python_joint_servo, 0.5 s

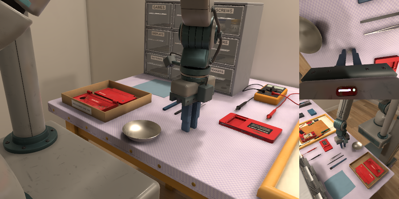R joints -72 37 22 112 -22 35 116, 68 471 762, 0 0 -100, 13 99 0, 18. Torso joints 415. Camera 327 -10 1046, -58 72 -38, 77 64 3
arm.servo_j([-1.253, 0.637, 0.380, 1.957, -0.389, 0.617, 2.020])
arm.gripper.move(0.018)
torso.move(0.415)

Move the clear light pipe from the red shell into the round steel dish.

arm.servo_j([-1.255, 0.640, 0.378, 1.956, -0.390, 0.616, 2.022])
arm.gripper.move(0.011)
